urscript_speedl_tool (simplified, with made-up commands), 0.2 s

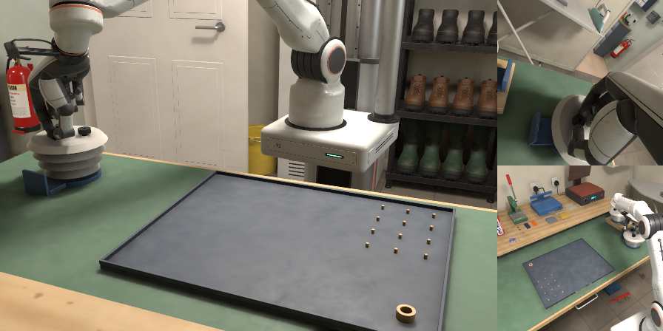R -393 336 1020, 2 100 1, -64 0 77, 8, tips 24 44 155, 26 85 157, 9 62 98, -14 58 89, -30 58 80. Base. Camera 1263, 0 36 93, 100 0 0

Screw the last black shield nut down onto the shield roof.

speedl(in_tool([0.000, 0.000, 0.000, 0.00, 0.00, 0.00]), a=5)
rq_move(238)
set_thumb([0.000, -0.041, 0.010])
set_index([-0.010, 0.041, 0.011])
set_middle([0.000, 0.000, 0.000])
set_ring([0.000, 0.000, 0.000])
set_little([0.000, 0.000, 0.000])
set_base([0.000, 0.000, 0.00])
